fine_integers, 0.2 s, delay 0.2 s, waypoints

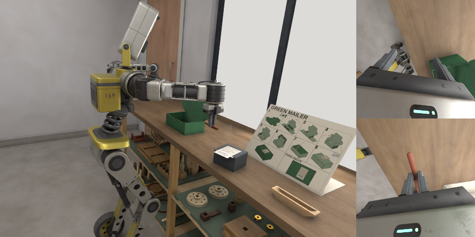R 458 -212 925, 0 0 -100, 100 -2 0, 13. L 360 339 971, 0 0 -100, 87 -50 0, 94. Base. Camera -355 -1137 1330, 51 81 -30, 85 -52 6
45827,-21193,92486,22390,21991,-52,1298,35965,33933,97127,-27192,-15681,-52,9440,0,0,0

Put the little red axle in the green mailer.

44758,-6682,92064,22692,21694,14,826,36008,33965,97151,-27228,-15626,-3,9440,-65,-6,3
